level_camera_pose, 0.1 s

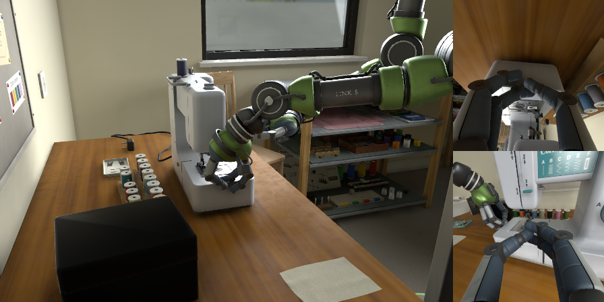R 67 294 949, -80 7 -60, -60 0 80, 0, tips 0 0 142, 12 2 145, -12 2 145. L -5 356 768, -11 93 34, -96 -1 -29, 0, tips 0 1 139, 12 -18 144, -12 4 133. Base. Camera 433, 0 34 94, 100 0 0
R517574487420507440440500580000t500500500i500500500m500500500 L499589442489593534404499471000t500500500i500500500m500500500 B500500500

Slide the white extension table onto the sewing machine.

R516574487420507440440500580001t500518488i500484491m500484492 L499592443490594533404501471000t500498499i500497501m500491510
